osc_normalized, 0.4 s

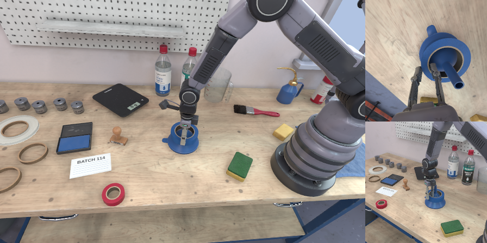R 416 135 72, 0 0 -100, 30 -95 0, 20. Camera 251 580 590, 27 -68 -68, -89 -44 9

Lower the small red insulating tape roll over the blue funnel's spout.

[0.027, 0.072, 0.204, 0.014, -0.021, 0.033, 0.56]
